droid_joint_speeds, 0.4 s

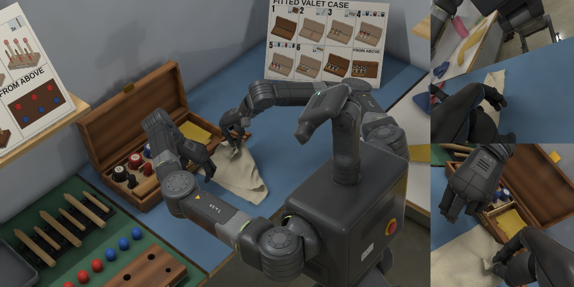R joints 74 43 -63 109 59 -81 38, 514 -144 98, -8 -4 -100, 93 37 -9, 0, tips 15 36 125, 24 48 125, 7 49 125, -10 43 55, -22 42 51. L joints 88 3 -83 38 116 -103 -110, 527 15 61, -2 -1 -100, 85 53 -2, 47, tips 15 -15 124, 24 -77 126, 6 -78 126, -10 -40 66, -21 -39 59. Torso joints 231. Base. Camera -484 926 1496, 51 -51 -69, -73 -68 -5

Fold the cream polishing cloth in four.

[0.00, 0.01, 0.00, 0.00, 0.00, 0.01, -0.01, 1.00, 0.000, 0.000, 0.000, 0.000, 0.000, 0.000, 0.000, 0.000, 0.000, 0.000, 0.000, 0.000, 0.000, 0.000, 0.000, 0.01, -0.08, -0.01, -0.14, -0.03, -0.06, -0.11, 0.51, 0.000, 0.000, 0.000, 0.000, 0.000, 0.000, 0.000, 0.000, 0.000, 0.000, 0.000, 0.000, 0.000, 0.000, 0.000, 0.000, 0.000, 0.000, 0.000]
